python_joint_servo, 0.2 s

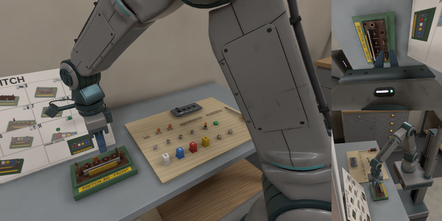R joints -42 21 -11 104 5 55 -61, 467 261 927, 0 0 -100, 100 -1 0, 16. Torso joints 431. Camera 14 280 1270, 77 -41 -49, -49 -87 -4
arm.servo_j([-0.737, 0.371, -0.200, 1.820, 0.087, 0.959, -1.060])
arm.gripper.move(0.016)
torso.move(0.431)

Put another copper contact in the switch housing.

arm.servo_j([-0.684, 0.334, -0.260, 1.876, 0.103, 0.944, -1.182])
